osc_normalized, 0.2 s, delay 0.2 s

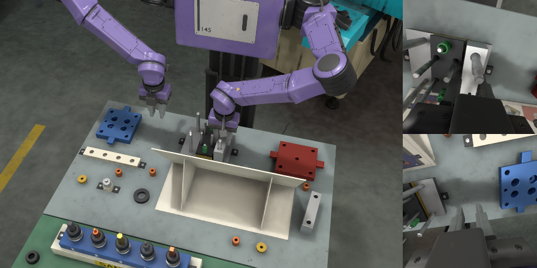R 318 -180 951, 0 0 -100, 2 -100 0, 24. L 319 50 884, 0 0 -100, 0 100 0, 32. Base. Camera 1202 211 1975, -62 -17 -77, -26 97 0

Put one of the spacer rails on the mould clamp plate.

[0.000, 0.000, 0.000, 0.000, 0.000, 0.000, 0.48, -0.006, -0.001, -0.014, 0.000, 0.002, 0.007, 0.00, 0.000, 0.000, 0.000]
